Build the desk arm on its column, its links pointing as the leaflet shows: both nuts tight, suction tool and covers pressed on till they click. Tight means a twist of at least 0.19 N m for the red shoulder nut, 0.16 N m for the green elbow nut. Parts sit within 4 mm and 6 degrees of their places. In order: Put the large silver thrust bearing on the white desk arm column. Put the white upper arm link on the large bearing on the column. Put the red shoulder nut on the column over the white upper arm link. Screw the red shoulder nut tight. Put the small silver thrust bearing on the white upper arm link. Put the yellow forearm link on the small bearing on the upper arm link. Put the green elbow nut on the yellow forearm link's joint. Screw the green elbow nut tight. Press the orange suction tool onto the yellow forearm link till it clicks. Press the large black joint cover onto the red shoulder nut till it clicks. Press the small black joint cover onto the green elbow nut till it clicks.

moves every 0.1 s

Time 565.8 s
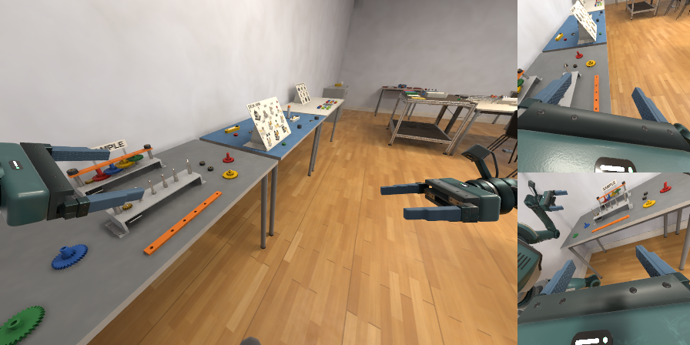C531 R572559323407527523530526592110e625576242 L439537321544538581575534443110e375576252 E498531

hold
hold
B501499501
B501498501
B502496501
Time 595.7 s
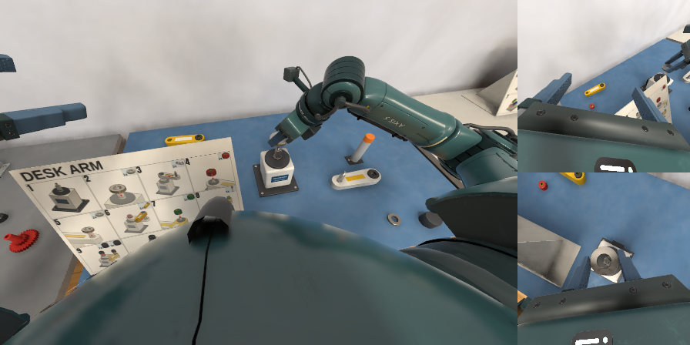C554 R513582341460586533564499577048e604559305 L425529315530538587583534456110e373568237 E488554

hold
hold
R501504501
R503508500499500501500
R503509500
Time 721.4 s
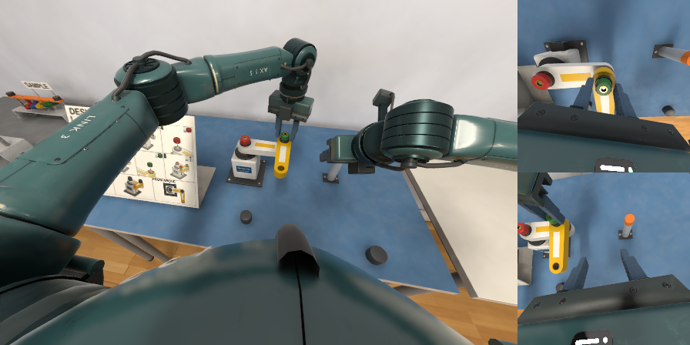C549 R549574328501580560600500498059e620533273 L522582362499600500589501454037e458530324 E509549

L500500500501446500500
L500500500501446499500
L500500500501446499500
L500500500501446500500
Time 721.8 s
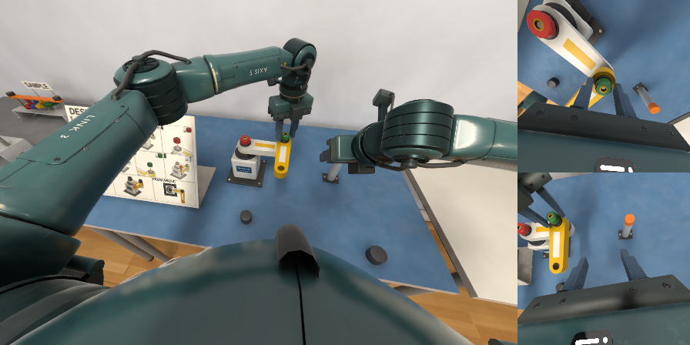C549 R549574328501580560600500498059e620533273 L523582362499600500594501533037e458530324 E509549

L500500500501447500500
L500500500501446500500
L499500500501445500500
L500500500501446500500
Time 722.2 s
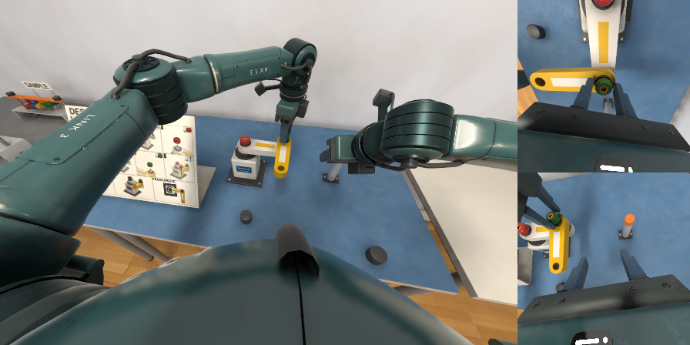C549 R549574328501580560600500498059e620533273 L523582362499600501541500591037e458529324 E509549

L500500500501450500500
L500500500500469500500
L500500500500488499500
hold
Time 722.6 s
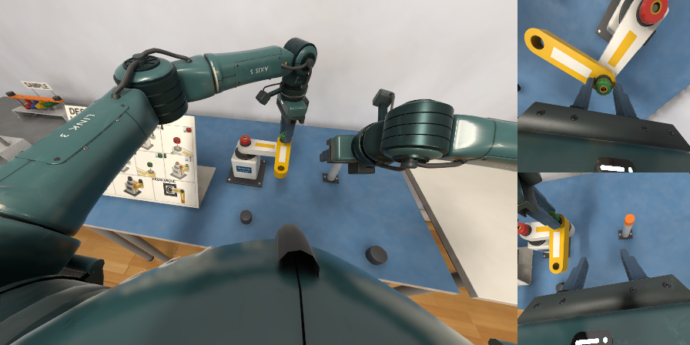C549 R549574328501580560600500498059e620533273 L523582362499600500483499599037e458529324 E509549

hold
L500500500500502500463
L500500500500506501500
L500500500500524501500
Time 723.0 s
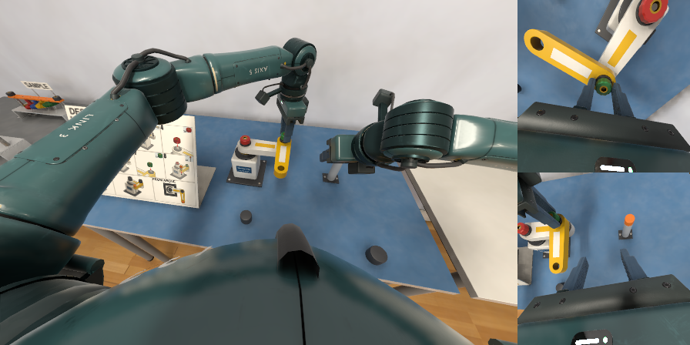C549 R549574328501580560600500498059e620533273 L523582362499600501487499599028e458529324 E509549

L500500500499544500500
L500500500499552500500
L500500500499554500500
L500500500499555501500
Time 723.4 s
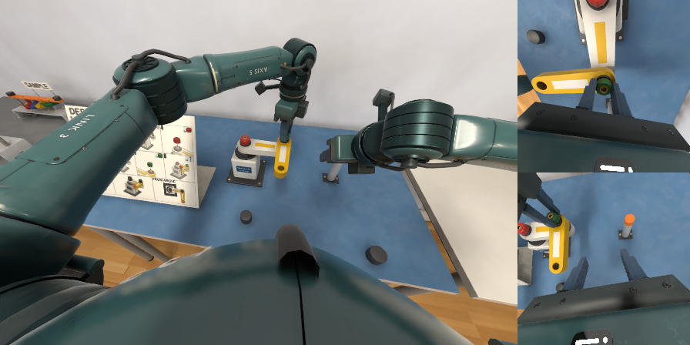C549 R549574328501580560600500498059e620533273 L523582362499600501547500588027e458529324 E509549

L500500500499554501500
L500500500499554501500
L500500500499554501500
L500500500499554501500
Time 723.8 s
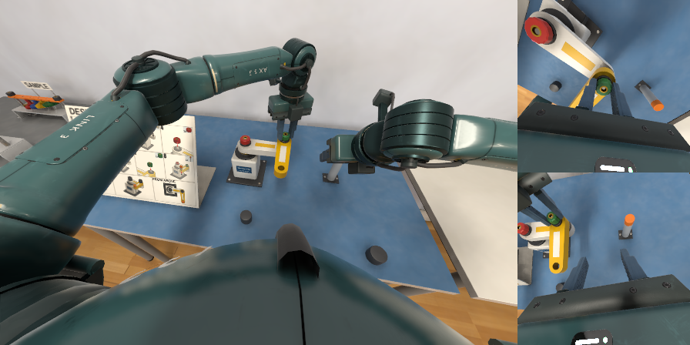C549 R549574328501580560600500498059e620533273 L523582362499600501599500516027e458530324 E509549

L500500500499553501500
L500500500499554501500
L500500500499554502500
L500500500499554502500
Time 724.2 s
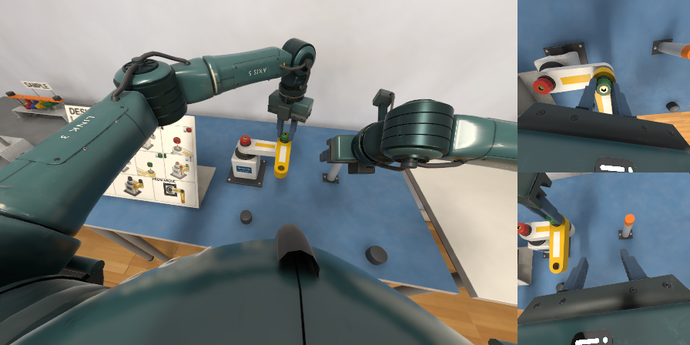C549 R549574328501580560600500498059e620533273 L523582362500600500580501439027e458530324 E509549

L500500500499554501500
L500500500500554501500
L500500500500554501500
L500500500499554501500
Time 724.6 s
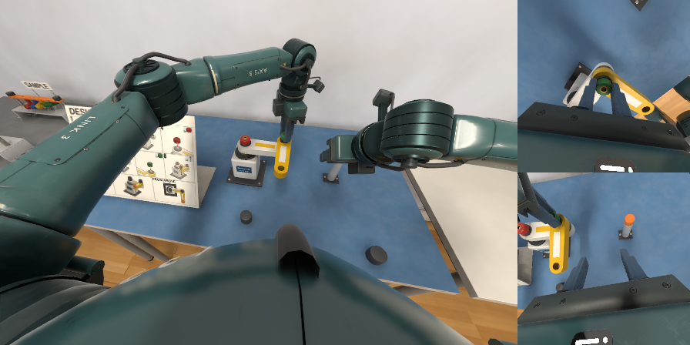C549 R549574328501580560600500498059e620533273 L523582362499600500511500401027e458530324 E509549

L500500500499554501500
L500500500500554501500
L500500500499554501500
L500500500499554501500
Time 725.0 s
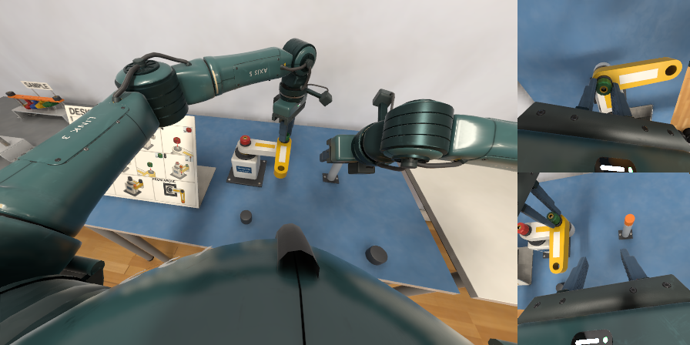C549 R549574328501580560600500498059e620533273 L523582362499600500443500418027e458531324 E509549

L500500500499554501500
L500500500499553501500
L500500500499554501500
L500500500499554501500
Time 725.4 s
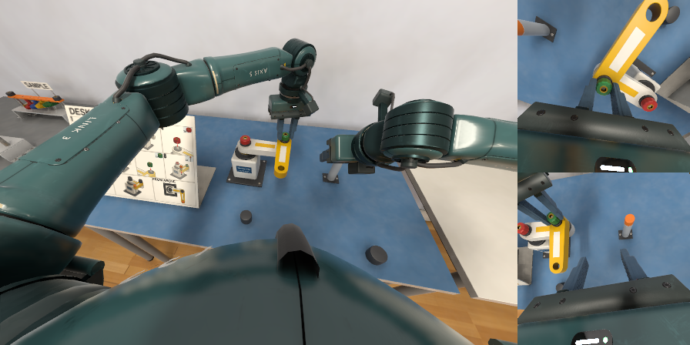C549 R549574328501580560600500498059e620533273 L523582362499600500400499496027e458531324 E509549

L500500500499554501500
L500500500499554501500
L500500500499550501500
L500500500500531501500
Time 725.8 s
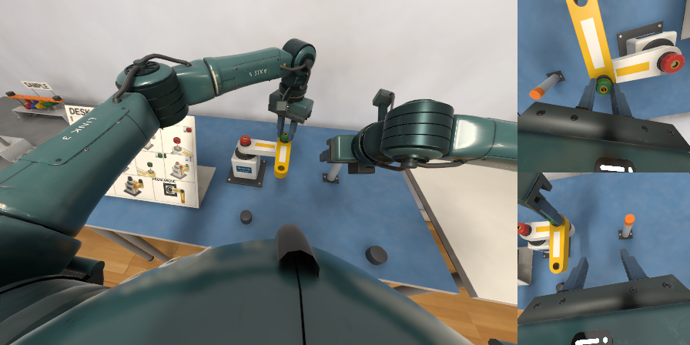C549 R549574328501580560600500498059e620533273 L523582362499600500426499568027e458531324 E509549

L500500500500512501500
hold
hold
L500500500500498501515
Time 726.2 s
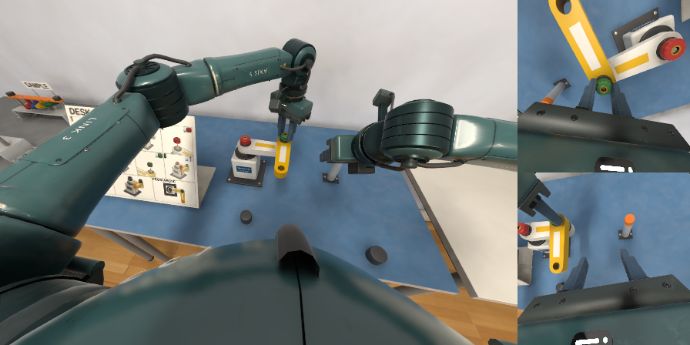C549 R549574328501580560600500498059e620533273 L523582362499600500434499575027e458531324 E509549

L500500500500494501510
L500500500501477501500
L500500500501460500500
L500500500501452499500
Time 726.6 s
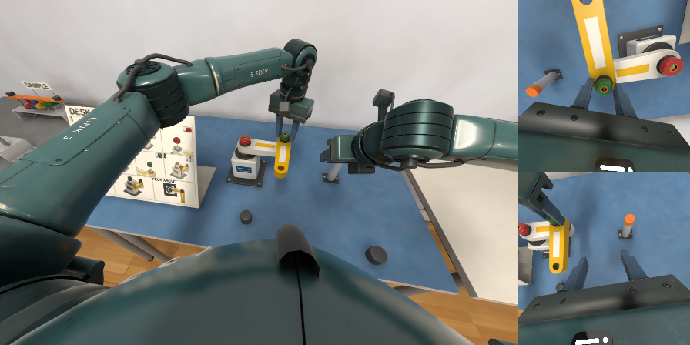C549 R549574328501580560600500498059e620533273 L523582362499600501413499549037e459531324 E509549

L499500500501450500500
L499500500501449500500
L500500500501449500500
L500500500501450499500
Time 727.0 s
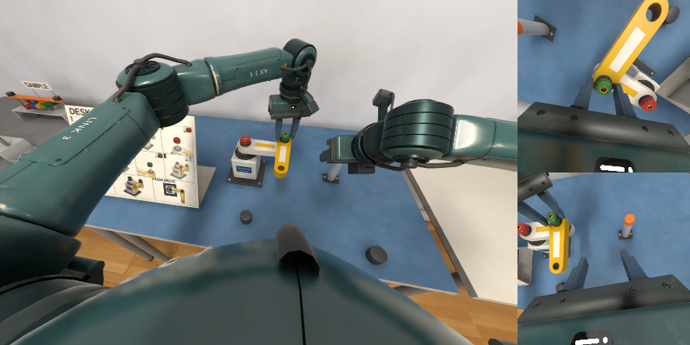C549 R549574328501580560600500498059e620533273 L522582362498600501401499485037e458531324 E509549

L500500500501450499500
L500500500501449499500
L500500500501450500500
L500500500501450500500
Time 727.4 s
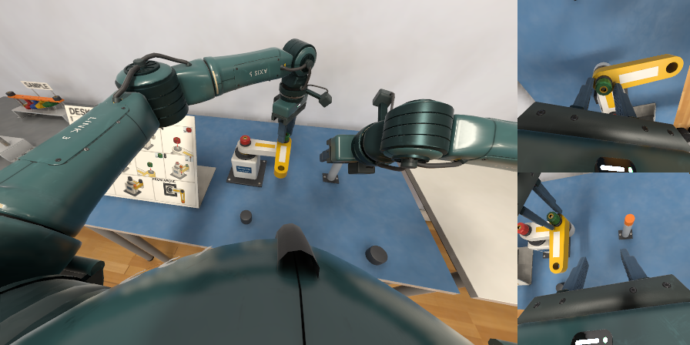C549 R549574328501580560600500498059e620533273 L522582362499600501447500415037e458531324 E509549

L500500500501450500500
L500500500501449499500
L500499500501450499500
L500500500501450500500
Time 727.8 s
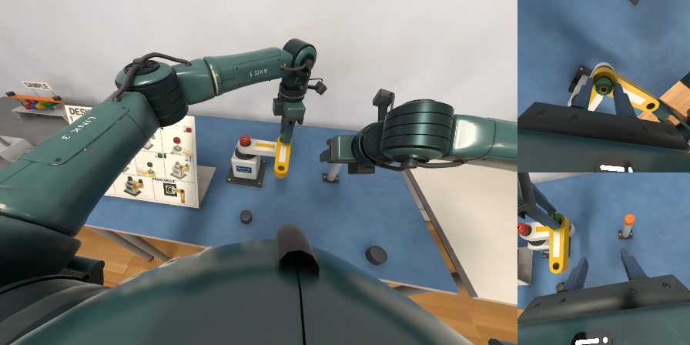C549 R549574328501580560600500498059e620533273 L522582362499600501519501402037e458531324 E509549

L500500500501449500500
L500500500501450499500
L500500500501450499500
L500500500501450500500
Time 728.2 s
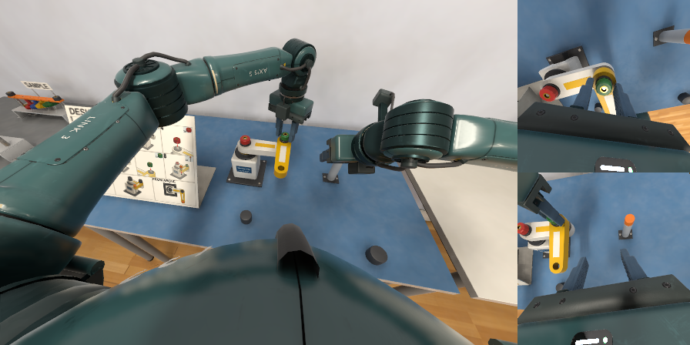C549 R549574328501580560600500498059e620533273 L522582362499600501576501435037e458530324 E509549

L500500500501450500500
L500500500501449500500
L500500500501449499500
L500500500501450499500
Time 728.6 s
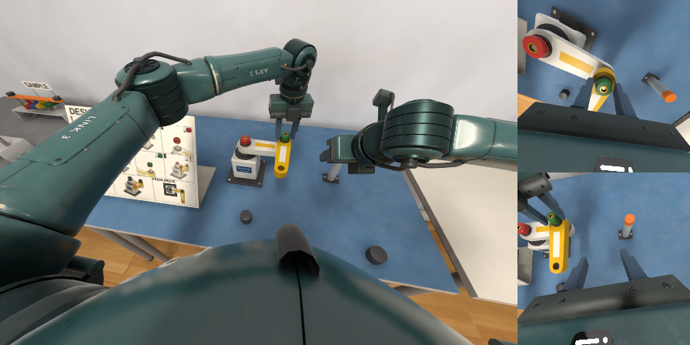C549 R549574328501580560600500498059e620533273 L523582362499600501599501515037e458530324 E509549

L500500500500453500500e501495499
L500500500500471500500
hold
hold
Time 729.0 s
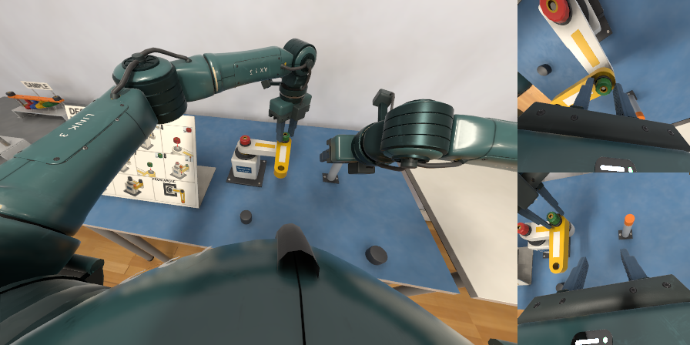C549 R549574328501580560600500498059e620533273 L523582362499600501582501557037e458529324 E509549

L500500500500500500500
hold
hold
L500500500500501500463
L500500500500506500500
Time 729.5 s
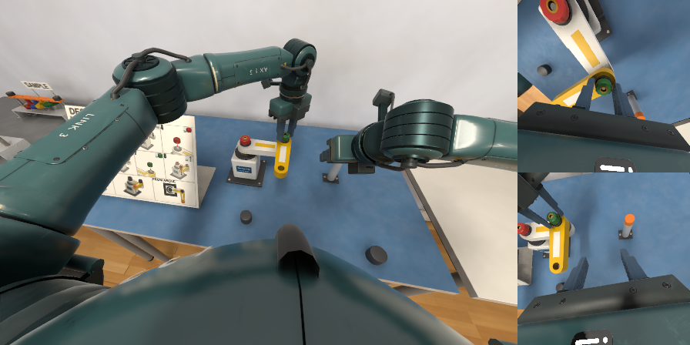C549 R549574328501580560600500498059e620533273 L523582362499600501583501556033e458529324 E509549

L500500500499523500500
L500500500499540500500
L500500499499548500500
L500500499499550501500
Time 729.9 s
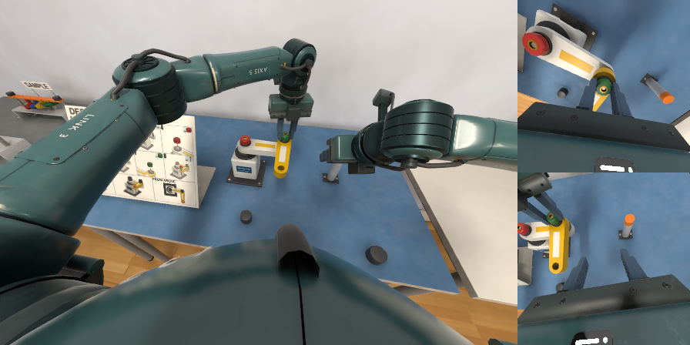C549 R549574328501580560600500498059e620533273 L523582362499600501600501509026e458529324 E509549

L500500500499550501500
L500500500499550501500
L500500500499549501500
L500500500499549501500
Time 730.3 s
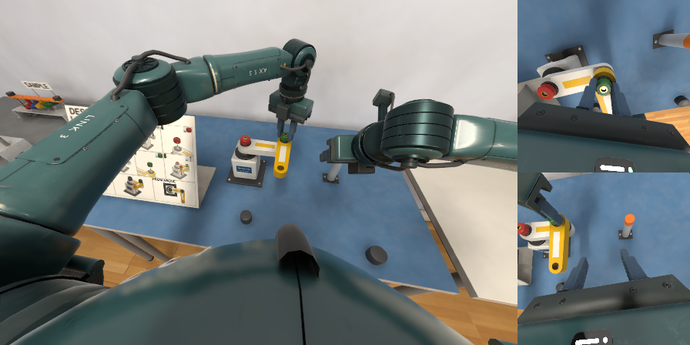C549 R549574328501580560600500498059e620533273 L523582362499600501573501431026e458530324 E509549

L500500500499550501500
L500500500499550501500
L500500500499550501500
L500500500499547502500
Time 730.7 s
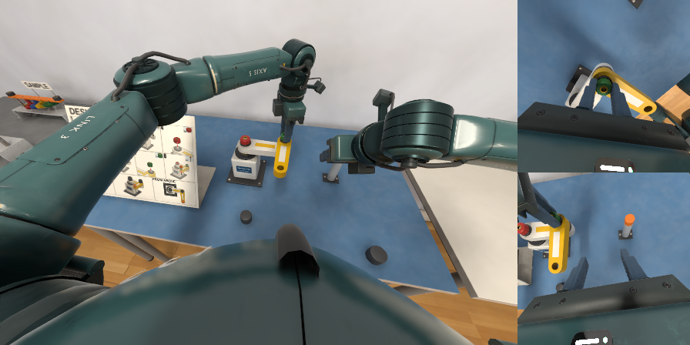C549 R549574328501580560600500498059e620533273 L523583362500600500506500400026e458530324 E509549

L500500500500529501500
L500500500500510501500
hold
hold
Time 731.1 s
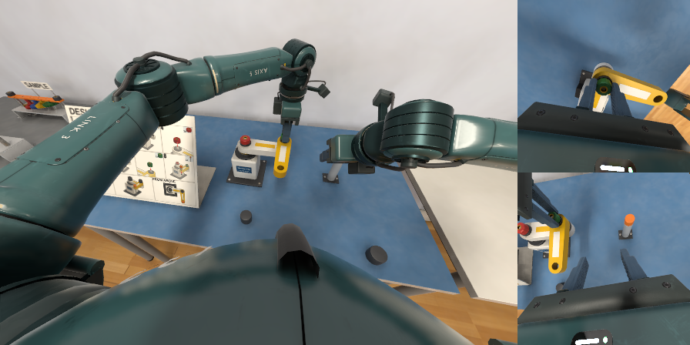C549 R549574328501580560600500498059e620533273 L523583362499600500489500401026e458530324 E509549

L500500500500510501500
L500500500500520501500
L500500500500523501500
L500500500500523501500
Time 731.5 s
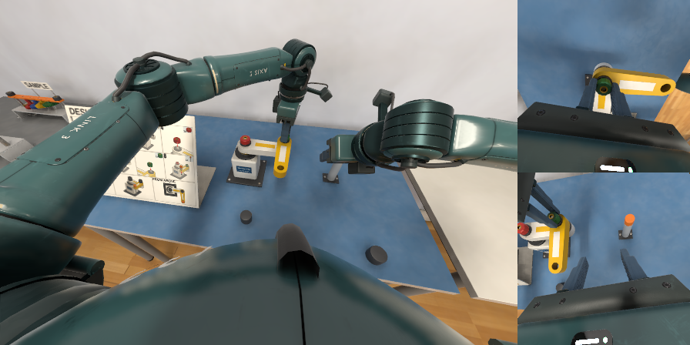C549 R549574328501580560600500498059e620533273 L523583362499600500463500407026e458530324 E509549

L500500500500523501500
L500500500500523501500
L500500500500523501500
L500500500500523501500
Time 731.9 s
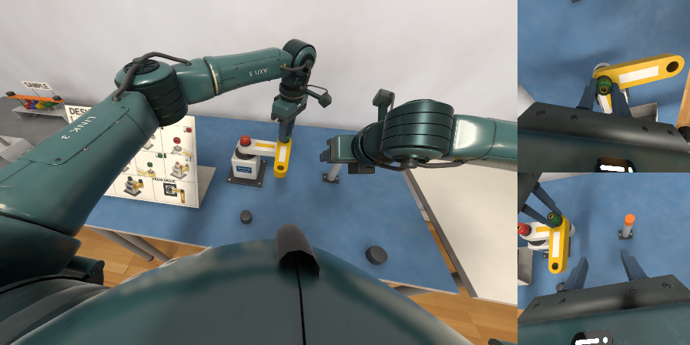C549 R549574328501580560600500498059e620533273 L523583362499600500436500423026e458530324 E509549

L500500500500524501500
L500500500500524501500
L500500500500524501500
L500500500500523501500
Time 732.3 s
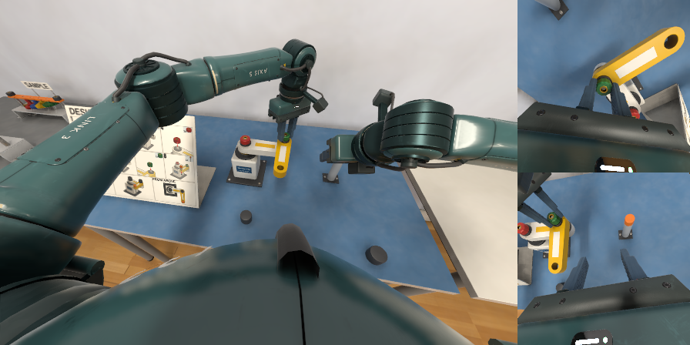C549 R549574328501580560600500498059e620533273 L523583362499600500412499453026e458530324 E509549

L500500500500495500500
hold
hold
hold
hold
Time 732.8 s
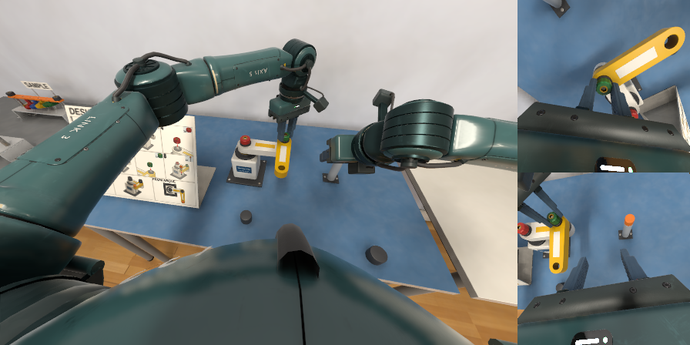C549 R549574328501580560600500498059e620533273 L523583362499600501416500447026e458530324 E509549

L500500499500499500517
hold
L500500500
hold
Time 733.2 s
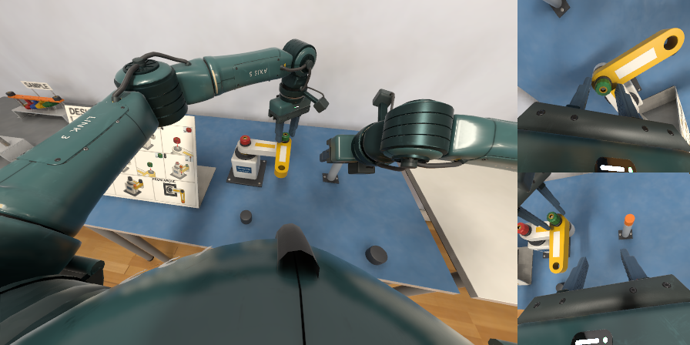C549 R549574328501580560600500498059e620533273 L523583362499600501416499446043e458530324 E509549

hold
hold
R507505508502500500497 L499487499500499499500
R516510517503500500500 L497474497500496498500
R524514524504500500500 L492469488499488495500
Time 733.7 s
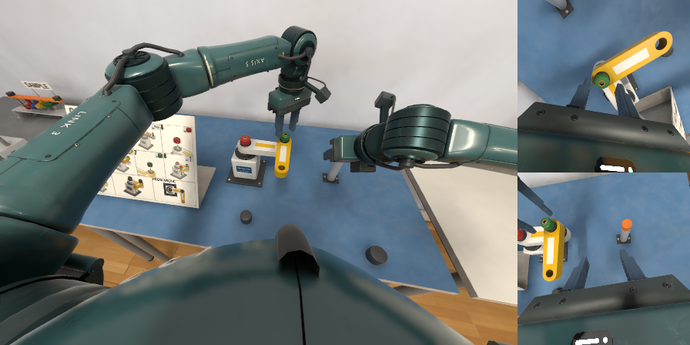C549 R553577333501578562600500498056e621534271 L522575361501600501419501442043e456528325 E509549

R528517529506499500500 L485472478498480492500
R529519532507499500500 L480475473498476490500
R529519531506499500500 L480479472498475489500
R527517528506499500500e505507489 L481480472498474489500
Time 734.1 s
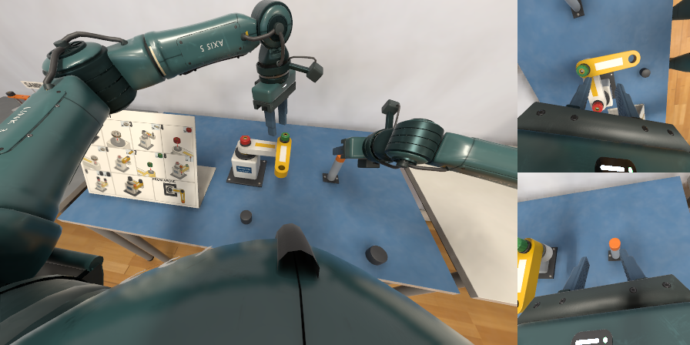C549 R564584345500573568600500499056e626540264 L514566351515599501441510420043e437525325 E509549

R523514524505500500500e503503494 L480480472497474489500
R517510517504500500500 L480479472497474488500
R511506511 L479479473498474488500
R505502505 L480479473498474489500
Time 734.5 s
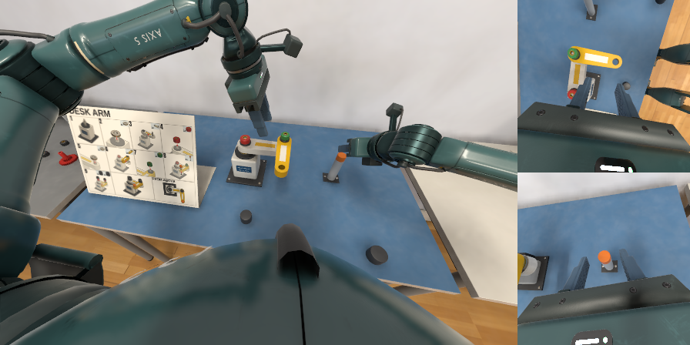C549 R572589353500569572600500500056e626541262 L504555338532595509483514402043e418524320 E509549

R501500502501500500500 L480479473497474489500
L479479473497474489500
L479479474497475489500
L479479474498475489500e469491477
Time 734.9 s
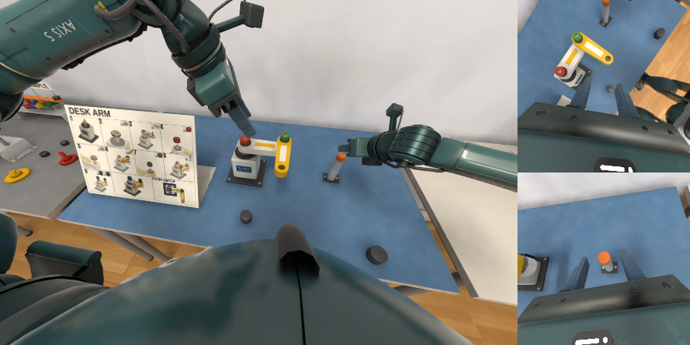C549 R572589353500568573600500500056e627541262 L495546326542589520524510403043e402522312 E509549

L479480475498475490500
L481481477498477490500
L483483479498479491500
L487487485498484494500
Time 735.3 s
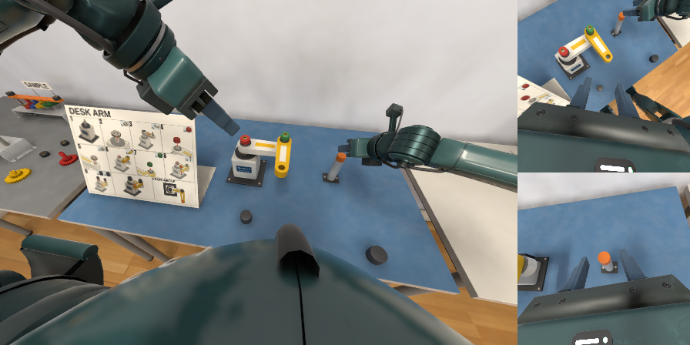C549 R572589353500568573600500500056e627541262 L487538317546583533555502417043e392518303 E509549

L491492491499490496500
L496497496499495498500
hold
L500500500
hold
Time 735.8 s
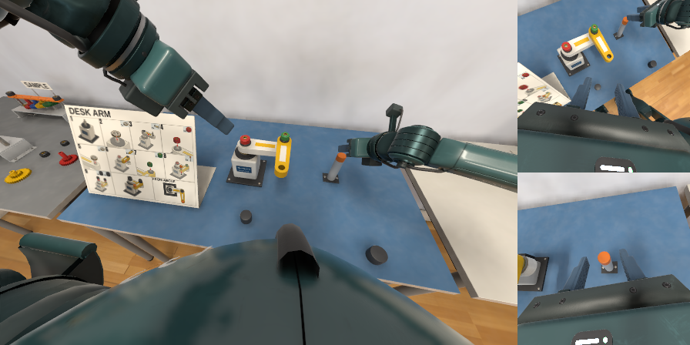C549 R572589353500569573600500500056e626541262 L485537315545582535561500421043e389517301 E509549

R500502501
R498509507
R497517513
R497522513
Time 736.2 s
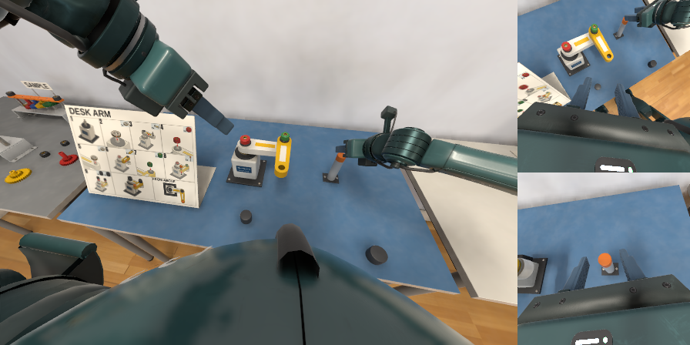C549 R572593356500569573600500500056e625543264 L485537315545582535561500421043e389517301 E509549

R498523510500500500486
R500520505
R500515502
R500508500
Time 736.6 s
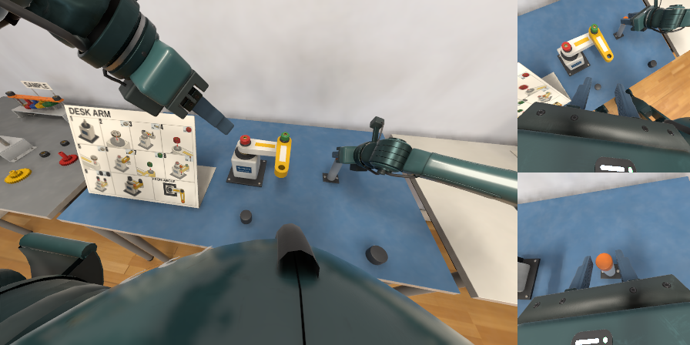C549 R571601359500569573600500500042e623547267 L485537315545582535561500421043e389517301 E509549

hold
hold
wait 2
R500500500500500500460
R500500500500500500460
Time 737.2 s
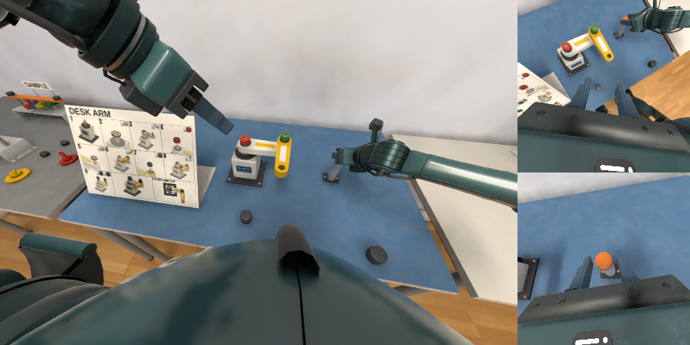C549 R571602359500568573600500500040e623547267 L485537315545582535561500421043e389517301 E509549

R500500500500500500461
hold
hold
hold
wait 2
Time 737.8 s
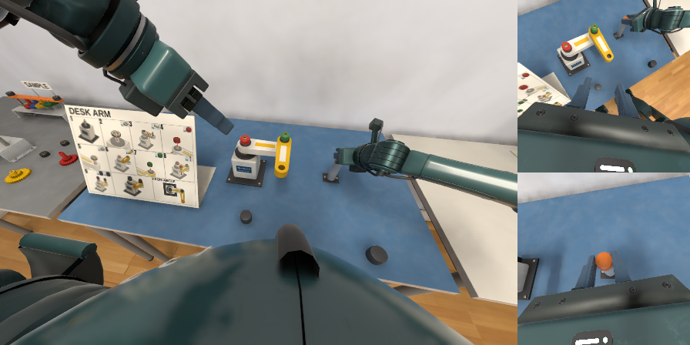C549 R571602359500568573600500500028e623547267 L485537315545582535561500421043e389517301 E509549

R500487500
R500473500
R500463500e504482498
R500459499e503479499
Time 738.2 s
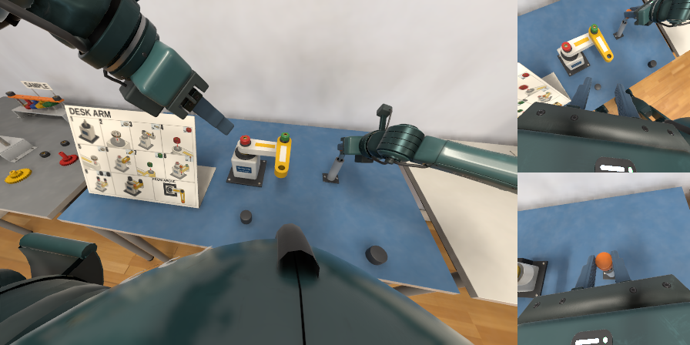C549 R571590359500568573600500500028e624543266 L485537315545582535561500421043e389518301 E509549

R500458499
R498458499500499500500
R495457498500498500500
R488459496500496500500
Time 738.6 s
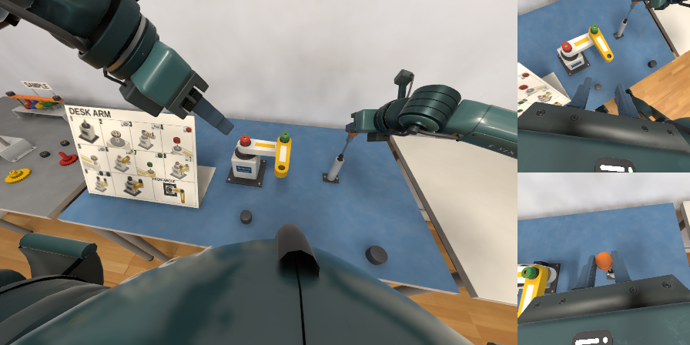C549 R570574358499568573600500501028e625535266 L485537315545582535561500421043e389518301 E509549

R473468491500490500500e498485504 Le500500500
R458477485500485500500e497489506
R451483482501483500500e494490509
R450485481501482500500e491492512
